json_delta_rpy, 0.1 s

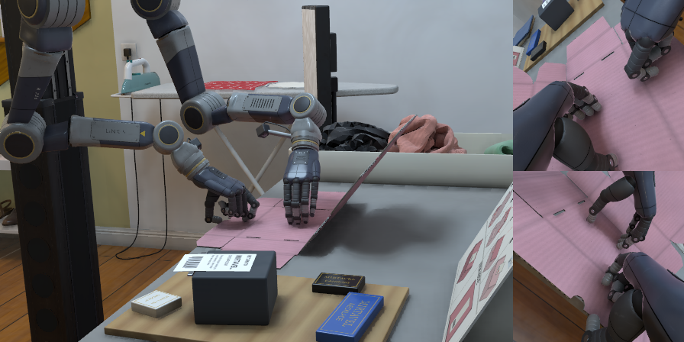R 339 1 758, 8 2 -100, 98 16 8, 28, tips 16 17 107, 16 76 108, 6 43 74, -10 40 66, -21 39 60. L 468 52 777, 1 0 -100, -12 99 0, 65, tips 14 -7 124, 20 -87 125, 4 -87 125, -13 -88 121, -28 -90 109. Base. Camera 954 -1437 1225, -35 91 -22, 94 35 -4

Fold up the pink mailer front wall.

{"right": {"position": {"x": 0.1, "y": 0.0, "z": 1.7}, "grip": 0.26}, "left": {"grip": 0.72, "little": {"little_x": -0.1, "little_y": -1.4, "little_z": -1.2}}}
